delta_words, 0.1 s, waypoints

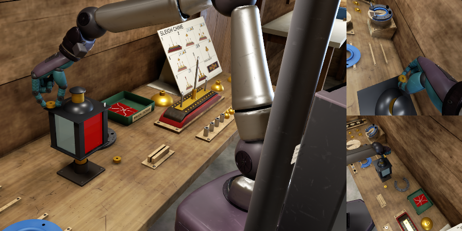R -288 433 856, 0 100 0, -98 0 -18, 11, tips 15 28 125, 15 63 125, 7 45 70, -10 42 61, -21 40 56. Camera 665, 4 46 89, 100 -8 0

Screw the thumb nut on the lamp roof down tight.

R right 0 tipaway 0 open 5t494497500i507504500m500500499r500500500l500500500
